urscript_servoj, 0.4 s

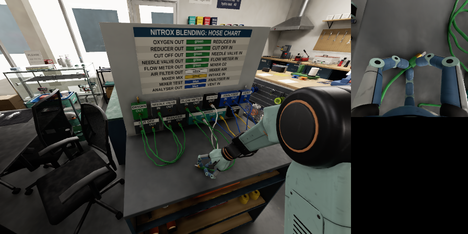R joints 28 12 120 54 48 -63, 415 -74 8, 31 43 -85, 95 -15 27, 16, tips 0 -11 132, 19 12 132, -13 8 133. Torso joints 149. Base. Head -17 32. Camera 68 183 562, 81 -25 -52, -30 -95 0
servoj([0.4808, 0.2012, 2.0958, 0.9479, 0.8326, -1.1044])
rq_move(225)
set_thumb([0.000, -0.011, 0.132])
set_index([0.019, 0.012, 0.132])
set_middle([-0.013, 0.008, 0.133])
set_torso([0.149])
set_base([0.000, 0.000, 0.0000])
set_head([-0.3026, 0.5529])

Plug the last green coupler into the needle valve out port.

servoj([0.4801, 0.2027, 2.0952, 0.9467, 0.8310, -1.1028])
rq_move(255)
set_thumb([0.000, -0.008, 0.131])
set_index([0.015, 0.009, 0.130])
set_middle([-0.008, 0.005, 0.130])
set_base([0.000, 0.000, 0.0002])
